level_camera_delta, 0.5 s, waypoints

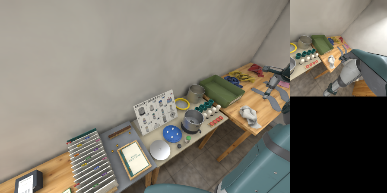R 607 422 473, 0 100 0, 68 0 73, 96, tips 15 -12 123, 21 106 124, 4 106 125. Base. Camera 1028, 0 70 72, 100 0 0

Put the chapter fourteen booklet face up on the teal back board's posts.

R500500500500500500500 B494499668
